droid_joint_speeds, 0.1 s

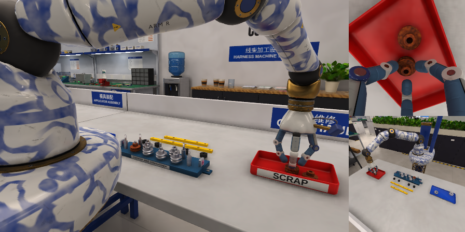R joints 55 71 39 58 -43 63 -138, 546 -369 856, 0 0 -100, -50 86 0, 31, tips 0 -24 146, 20 12 146, -20 12 146. Torso joints 590. Base. Camera -94 -361 1111, 84 50 -22, 52 -86 0

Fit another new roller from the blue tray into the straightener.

[0.14, -0.21, 0.34, 0.17, -0.18, 0.23, 0.19, 0.78, 0.000, 0.000, 0.000, 0.000, 0.000, 0.000, 0.000, 0.000, 0.000, 0.006, 0.000, 0.000, 0.00]
